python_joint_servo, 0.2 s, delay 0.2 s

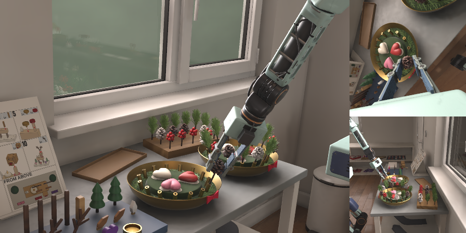R joints -90 36 -47 139 -41 -7 138, 373 238 117, 47 3 -88, -60 -73 -34, 33. Torso joints 352. Base. Camera -306 1209 596, 63 -72 -28, -74 -67 6
arm.servo_j([-1.562, 0.633, -0.812, 2.424, -0.724, -0.116, 2.417])
arm.gripper.move(0.033)
torso.move(0.352)
base.move(0.000, 0.000, 0.000)

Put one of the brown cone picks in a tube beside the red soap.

arm.servo_j([-1.550, 0.686, -0.802, 2.411, -0.702, -0.154, 2.417])
arm.gripper.move(0.031)
